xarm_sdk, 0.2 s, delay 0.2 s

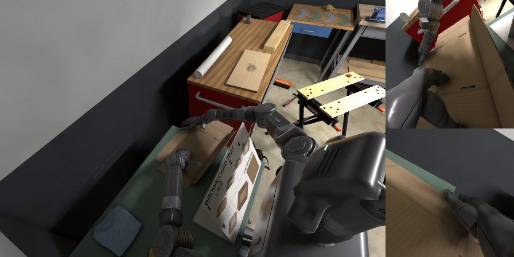R 547 -469 762, 16 22 -96, 99 -1 16, 0, tips 64 96 80, 23 80 105, 4 84 111, -13 79 106, -32 68 92. L 440 -238 815, 1 -3 -100, -23 97 -3, 96, tips 15 11 122, 21 -105 124, 4 -107 125, -12 -106 122, -28 -105 102. Base. Camera 167 184 1689, 31 -57 -76, -89 -46 -2
right.set_servo_cartesian([547.1, -469.5, 761.8, 170.6, -12.7, 91.6])
right.set_gripper_position(0)
right.move_thumb(64.1, 95.5, 79.6)
right.move_index(23.2, 80.4, 104.9)
right.move_middle(4.5, 84.2, 111.1)
right.move_ring(-13.3, 78.7, 105.6)
right.move_little(-31.8, 68.4, 91.5)
left.set_servo_cartesian([440.1, -238.1, 814.9, -178.5, 0.2, -166.8])
left.set_gripper_position(850)
left.move_thumb(14.9, 10.6, 121.9)
left.move_index(21.1, -105.5, 123.9)
left.move_middle(4.0, -107.1, 124.9)
left.move_ring(-12.5, -106.5, 121.8)
left.move_little(-28.3, -104.5, 102.1)
base.move(0.0, 0.0, 0.0)

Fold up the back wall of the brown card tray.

right.set_servo_cartesian([541.2, -472.9, 762.2, 172.4, -10.4, 98.5])
right.move_thumb(64.5, 95.6, 79.7)
right.move_index(23.3, 80.0, 105.2)
right.move_middle(4.5, 84.1, 111.0)
right.move_ring(-13.6, 78.7, 105.8)
right.move_little(-31.8, 68.3, 90.5)
left.set_servo_cartesian([439.6, -234.7, 800.4, -179.3, -0.1, -166.2])
left.move_thumb(18.3, 8.0, 123.0)
left.move_index(21.1, -105.5, 123.8)
left.move_middle(2.0, -107.1, 126.9)
left.move_ring(-12.4, -106.3, 121.8)
left.move_little(-27.8, -105.0, 101.7)
